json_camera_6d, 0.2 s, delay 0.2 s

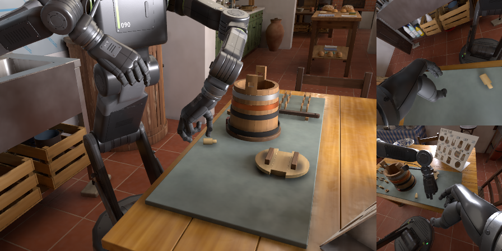R -139 -124 804, 14 47 87, 89 33 -32, 39, tips 15 10 125, 15 83 126, 6 43 74, -10 40 66, -21 39 60. L 31 28 933, 18 85 50, 98 -20 -3, 40, tips 15 -20 124, 23 -74 125, 6 -75 126, -10 -40 66, -22 -39 60. Base. Camera 1315, -2 -91 -41
{"right": {"position": [-0.139, -0.124, 0.804], "rotation": [0.439, -0.818, 0.373, 0.888, 0.329, -0.322], "gripper": 0.039, "thumb": [0.015, 0.010, 0.125], "index": [0.015, 0.083, 0.126], "middle": [0.006, 0.043, 0.074], "ring": [-0.010, 0.040, 0.066], "little": [-0.021, 0.039, 0.060]}, "left": {"position": [0.031, 0.028, 0.933], "rotation": [-0.077, -0.493, 0.866, 0.980, -0.197, -0.025], "gripper": 0.040, "thumb": [0.015, -0.020, 0.124], "index": [0.023, -0.074, 0.125], "middle": [0.006, -0.075, 0.126], "ring": [-0.010, -0.040, 0.066], "little": [-0.022, -0.039, 0.060]}, "base": [0.000, 0.000, 0.000]}

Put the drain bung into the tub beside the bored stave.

{"right": {"position": [-0.139, -0.124, 0.804], "rotation": [0.439, -0.818, 0.372, 0.888, 0.330, -0.321], "gripper": 0.039, "thumb": [0.015, 0.009, 0.124], "index": [0.015, 0.083, 0.126], "middle": [0.006, 0.044, 0.074], "ring": [-0.010, 0.040, 0.066], "little": [-0.021, 0.039, 0.059]}, "left": {"position": [0.037, 0.015, 0.957], "rotation": [0.213, -0.542, 0.813, 0.948, -0.088, -0.306], "gripper": 0.040, "thumb": [0.015, -0.019, 0.124], "index": [0.023, -0.074, 0.126], "middle": [0.006, -0.075, 0.125], "ring": [-0.010, -0.040, 0.067], "little": [-0.022, -0.039, 0.060]}, "base": [0.000, 0.000, 0.000]}
